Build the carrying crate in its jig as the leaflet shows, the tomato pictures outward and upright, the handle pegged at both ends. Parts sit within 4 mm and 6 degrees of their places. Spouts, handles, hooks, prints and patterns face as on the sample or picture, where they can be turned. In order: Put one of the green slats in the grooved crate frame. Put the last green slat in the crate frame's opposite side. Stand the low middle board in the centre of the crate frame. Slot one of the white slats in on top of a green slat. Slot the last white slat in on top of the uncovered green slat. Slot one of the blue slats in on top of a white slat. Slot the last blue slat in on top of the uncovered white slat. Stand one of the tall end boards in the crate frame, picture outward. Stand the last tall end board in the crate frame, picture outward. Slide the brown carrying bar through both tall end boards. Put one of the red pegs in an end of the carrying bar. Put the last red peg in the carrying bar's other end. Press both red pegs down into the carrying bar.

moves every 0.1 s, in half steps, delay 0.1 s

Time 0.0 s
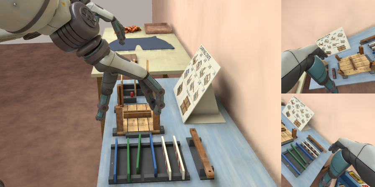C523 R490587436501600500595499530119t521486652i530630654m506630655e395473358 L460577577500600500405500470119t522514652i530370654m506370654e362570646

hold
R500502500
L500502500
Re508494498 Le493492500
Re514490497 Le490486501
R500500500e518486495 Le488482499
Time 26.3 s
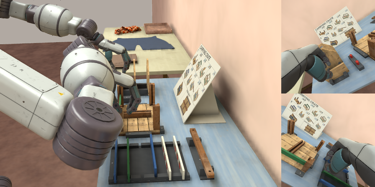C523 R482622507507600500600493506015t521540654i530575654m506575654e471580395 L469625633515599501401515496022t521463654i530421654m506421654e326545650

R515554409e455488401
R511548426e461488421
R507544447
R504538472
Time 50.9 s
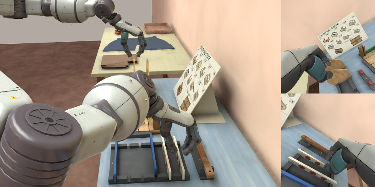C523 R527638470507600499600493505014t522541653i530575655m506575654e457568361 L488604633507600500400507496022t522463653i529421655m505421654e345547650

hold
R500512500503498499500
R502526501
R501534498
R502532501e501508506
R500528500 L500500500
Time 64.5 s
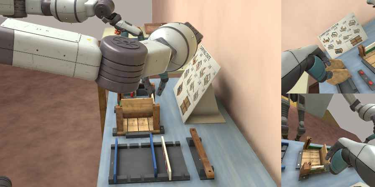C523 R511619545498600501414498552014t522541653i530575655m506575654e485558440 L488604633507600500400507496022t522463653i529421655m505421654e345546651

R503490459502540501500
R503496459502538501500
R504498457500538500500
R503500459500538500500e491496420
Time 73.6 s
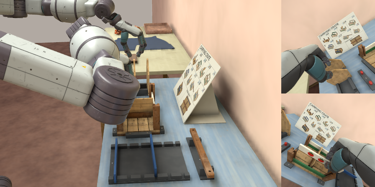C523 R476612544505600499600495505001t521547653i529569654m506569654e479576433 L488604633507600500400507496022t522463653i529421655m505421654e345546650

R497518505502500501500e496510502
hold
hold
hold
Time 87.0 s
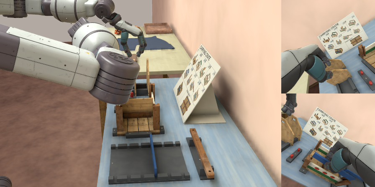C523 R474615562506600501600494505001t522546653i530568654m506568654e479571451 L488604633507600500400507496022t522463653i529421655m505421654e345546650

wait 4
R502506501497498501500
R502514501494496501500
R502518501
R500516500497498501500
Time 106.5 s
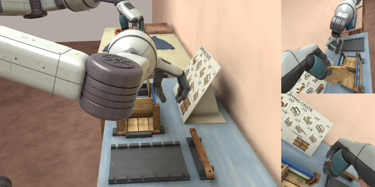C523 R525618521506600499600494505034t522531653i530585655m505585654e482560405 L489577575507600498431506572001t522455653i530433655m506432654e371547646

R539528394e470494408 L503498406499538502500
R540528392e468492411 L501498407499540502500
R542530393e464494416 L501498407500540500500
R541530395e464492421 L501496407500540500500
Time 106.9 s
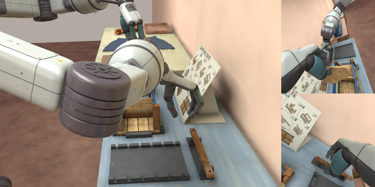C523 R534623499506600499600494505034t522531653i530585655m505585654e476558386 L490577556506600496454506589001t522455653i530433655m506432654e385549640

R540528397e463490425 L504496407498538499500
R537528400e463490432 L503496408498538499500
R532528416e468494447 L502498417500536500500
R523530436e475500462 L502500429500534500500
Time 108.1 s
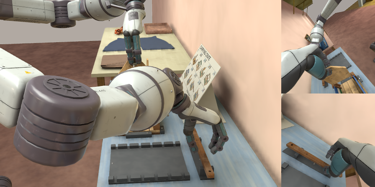C523 R545636468506600499600494505034t522531653i530585655m505585654e465558366 L490579526505600494496506600001t522455653i530433655m506432654e408554625

Li499509497
hold
Lt502484495
Li500511496
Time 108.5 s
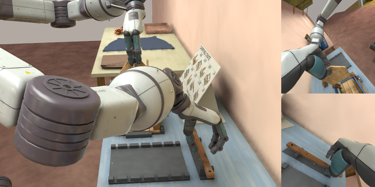C523 R545636469506600499600494505034t522531653i530585655m505585654e465558366 L490580526505600494496506600001t522454653i530432655m506432654e408554625

hold
hold
hold
hold
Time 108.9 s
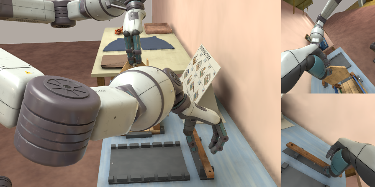C523 R545636469506600499600494505034t522531653i530585655m505585654e465558366 L490580526505600494496506600001t522454653i530433655m506432654e408554625

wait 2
L501502496500502500500
L500506493
L500506493500502500500
hold
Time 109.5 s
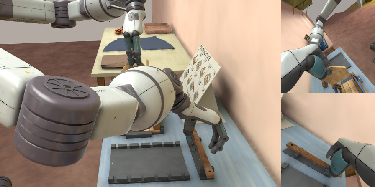C523 R545636469506600499600494505034t522531653i530585655m505585654e465558366 L490580525505600494497506600001t522454653i531433655m506432654e409555625

hold
hold
hold
hold
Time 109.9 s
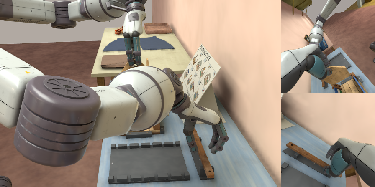C523 R545636469506600499600494505034t522531653i530585655m505585654e465558366 L490580525505600494497506600001t522454653i531433655m506432654e409555625

hold
hold
hold
L498506499
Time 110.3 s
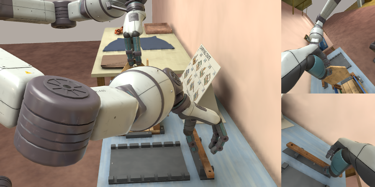C523 R545636469506600499600494505034t522531653i530585655m505585654e465558366 L490580525505600494497506600001t522454653i531433655m506432654e409555625

L498514499
L498516499
L500512500
L497508498
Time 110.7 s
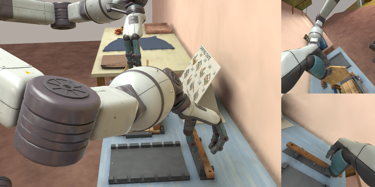C523 R545636469506600499600494505034t522531653i530585655m505585654e465558366 L490583524505600494497506600001t522454653i531433655m506432654e408556625

L494506498
L496506499
L497508501
L500510500
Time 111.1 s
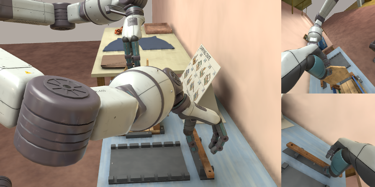C523 R545636469506600499600494505034t522531653i530585655m505585654e465558366 L489585524505600494497506600001t522454653i531433655m506432654e407557625

L503510499
L514508500500500507500
L523506501500500514500
L522502500499500512500
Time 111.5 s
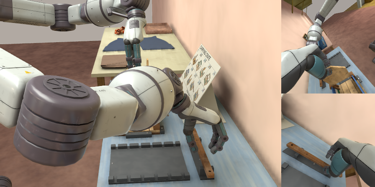C523 R545636469506600499600494505034t522531653i530585655m505585654e465558366 L491586524502600494497506600001t522454653i531433655m506432654e408558624

hold
hold
hold
hold
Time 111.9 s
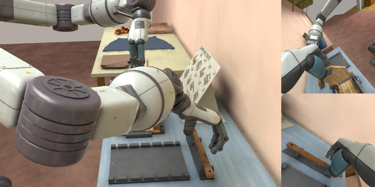C523 R545636469506600499600494505034t522531653i530585655m505585654e465558366 L492587524498600494497506600001t522454653i531433655m506432654e411558622

hold
hold
L499518502e496502502
L498536503e493510503
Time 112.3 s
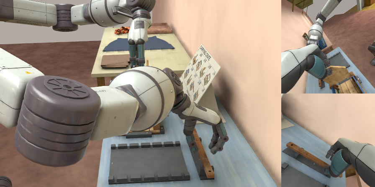C523 R546636469506600499600494505034t522531653i530585655m505585654e465557366 L493588524498600494497506600001t522454653i531433655m506432654e411558622

L499552504e490520501
L501556503e489526498
L501556503e489524498
L501558503e489526498
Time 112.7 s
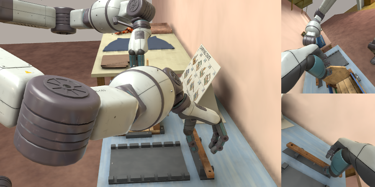C523 R546636469506600499600494505034t522531653i530585655m505585654e465557366 L492597525498600494497506600001t522454653i531433655m506432654e409561622

L501550503e491522499
L499544502e495518497
L499532502
L500520500
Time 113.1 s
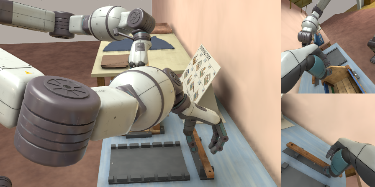C523 R545636469506600499600494505034t522531653i530585655m505585654e465558366 L492608526498600494497506600001t522454653i531433655m506432654e407567621

L500510500
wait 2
Lt501492498i500505498m500503499
L500500500t501500500i500501500m500501500
Lt500501500i500499500m500499500
L500500500
Lt500500499i500499500m500498500
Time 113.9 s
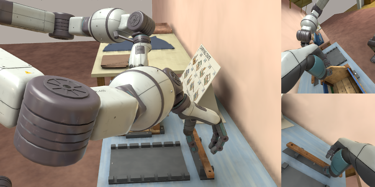C523 R545636469506600499600494505034t522531653i530585655m505585654e465558366 L493609526498600494497506600004t522456653i531432655m506432655e407567621

L500498500t500501500i500499500m500498500
L500484500t500505500i500494500m500495500
L500468500t500509500i499488499m500491500
L501456506500498500500t500507500i499490499
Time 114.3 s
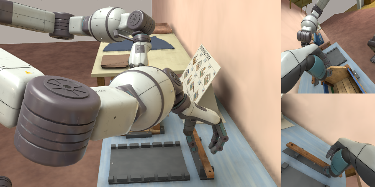C523 R545636469506600499600494505034t522531653i530585655m505585654e465558366 L493607526498600494497506600010t522459653i531428655m506428654e407567621

L500454514500494500500t500503500i499494500
L505466537500484500500i500499500m500498500
L506484559500476500500e461482537
L506498581500468500500e444484545
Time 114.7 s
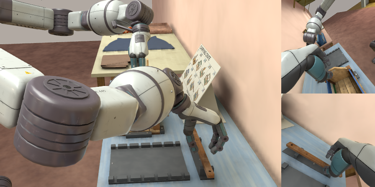C523 R545636468506600499600494505034t522531653i530585655m505585654e465558366 L493599532499600494486506599023t522464653i530420655m506421654e404563626

L508500589500464500500e439486546
L509500592500462500500e436488542
L510500590500462500500e439488538
L510498590501462498500e440486537
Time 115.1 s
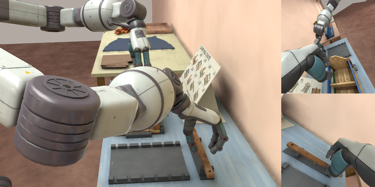C523 R545636469506600499600494505034t522531653i530585655m505585654e465558366 L495599549500600493464506593022t522464653i530421654m506421654e394560632

L510500590501462498500e442486533
L510500590501462498500t499500500e444486530
L510498590501462498500e446484527
L509500592501462498500e448486523
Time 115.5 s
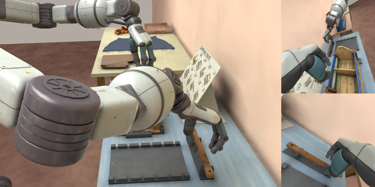C523 R545636469506600499600494505034t522531653i530585655m505585654e465558366 L497599567502600494440506580023t522464653i530421654m506421654e382557639

L510500590501462498500e452484521
L510500590501462498500
L510500590501462498500
L510500590501462498500
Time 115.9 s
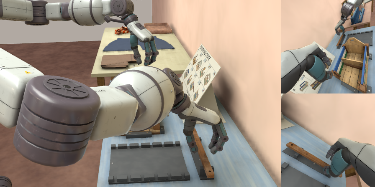C523 R545636469506600499600494505034t522531653i530585655m505585654e465558366 L499599586504600495421506561023t521464653i530421654m506421654e373554644

L508500589503462499500
L508500589503462499500
L510498590501462498500e473482511
L510500590501462498500
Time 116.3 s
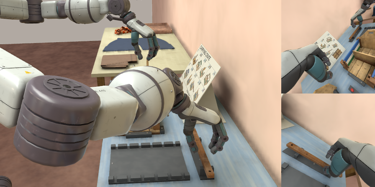C523 R545636469506600499600494505034t522531653i530585655m505585654e465558366 L501599607506600497406506534023t521464653i530421654m506421654e365552647

L510498590503462499500
L509500588503462499500
L509502585501462498500
L507508572500468500500
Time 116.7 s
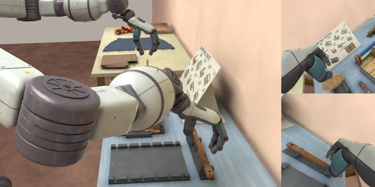C523 R545636469506600499600494505034t522531653i530585655m505585654e465558366 L503599626507600499401507508023t521464653i530421654m506421654e361550648

L506516557502474501500
L505522532503486499500
L503526514
L501518503
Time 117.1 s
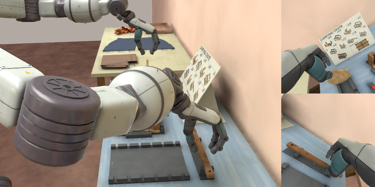C523 R545636469506600499600494505034t522531653i530585655m505585654e465558366 L504602634507600500400506496023t521464653i530421654m506421654e361551647

L500508500
hold
hold
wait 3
L500512500
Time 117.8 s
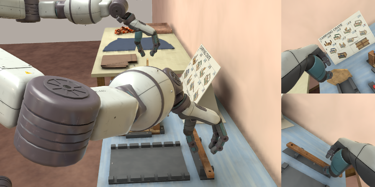C523 R545636469506600499600494505034t522531653i530585655m505585654e465558366 L504604634507600500400507496023t521464653i530421654m506421654e361552647

L500524500499500502500e503500499
L500532500
L500530500
L500530500
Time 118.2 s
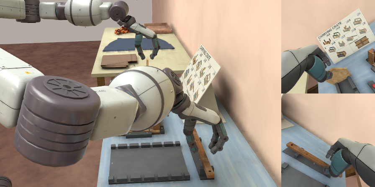C523 R545636469506600499600494505034t522531653i530585655m505585654e465558366 L504608634506600500400506496023t521464653i530421654m506421654e362552647

L500524500
L500514500
hold
hold
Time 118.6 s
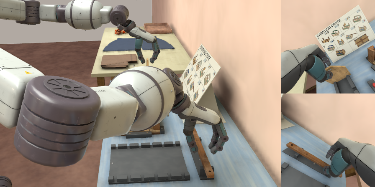C523 R545636469506600499600494505034t522531653i530585655m505585654e465558366 L504613634506600500400506496023t521464653i530421654m506421654e362554647

hold
Lt500496500i500503500m500503500
Lt500495500i500504500m500505500
Lt500495500i500504500m500505500
Lt500495500i500505500m500505500
Lt500495500i500505500m500505500
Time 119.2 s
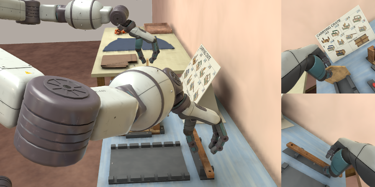C523 R545636469506600499600494505034t522531653i530585655m505585654e465558366 L504613634506600500400506496014t521459653i530425654m506426654e362554647

Li500505500m500505500
Lt500495500i500505500m500505500
Lt500495500i500505500m500505500
Lt500500499i500505500m500500499
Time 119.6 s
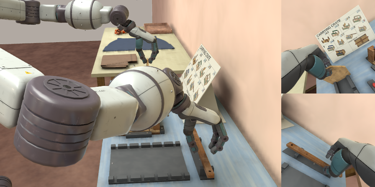C523 R545636469506600499600494505034t522531653i530585655m505585654e465558366 L504613634506600500400506496005t521455654i530430655m506430655e362554647

Lt500495498i500502499m500502499
Lt501489496i500505497m500503498
Lt502482494i499508496m501505498
Li499509496m501506497
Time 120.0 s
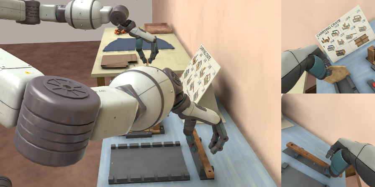C523 R545636469506600499600494505034t522531653i530585655m505585654e465558366 L504613634506600500400506496003t521455653i530431655m505431654e362554647

hold
hold
L500482500
L500464500
L500448500
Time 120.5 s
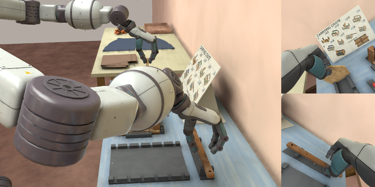C523 R545636469506600499600494505034t522531653i530585655m505585654e465558366 L504611634506600500400506496001t521453653i529432654m506432654e361553647

L501444498
L499446494500506500500
L496454485500512500500
L492464473500522500500
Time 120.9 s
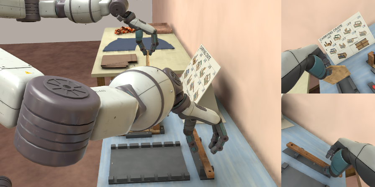C523 R545636469506600499600494505034t522531653i530585655m505585654e465558366 L504601633506600500400506497001t521453653i529431654m506432654e362551647

L488472463500532500500e498486503
L487478458502538501500
L487476455502538501500
L486476452500540500500
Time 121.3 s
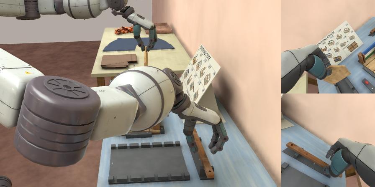C523 R545636469506600499600494505034t522531653i530585655m505585654e465558366 L502595627506600500402506518001t521453653i529431654m506432654e361548648

L487476455500540500500
L487478455499540502500
L487476455499538502500
L487476455500538500500
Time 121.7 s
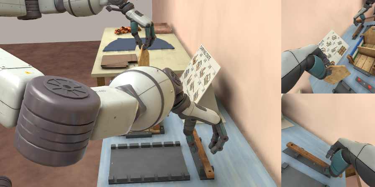C523 R545636469506600499600494505034t522531653i530585655m505585654e465558366 L499590617506600499411506544001t521453653i529431654m506432654e363548648

L485476454500540500500
L486478452500540500500e525494495
L488476453499540502500
L487476455499540502500
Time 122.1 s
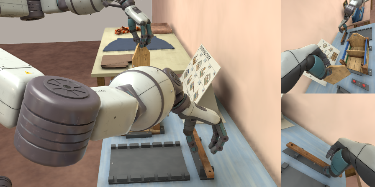C523 R545636469506600499600494505034t522531653i530585655m505585654e465558366 L496586608507600498426506567001t521453653i529431654m506432654e366548647

L487478455500540500500
L487478455500538500500
L487478455500538500500
L485482454500540500500
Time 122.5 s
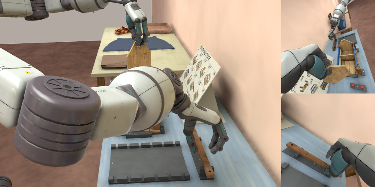C523 R545636469506600499600494505034t522531653i530585655m505585654e465558366 L493581598507600497448506585001t521453653i529431654m506432654e372548645

L487486455500540500500
L487490455499538502500
L488490456499538502500e539500485
L489492459500534500500e535496487
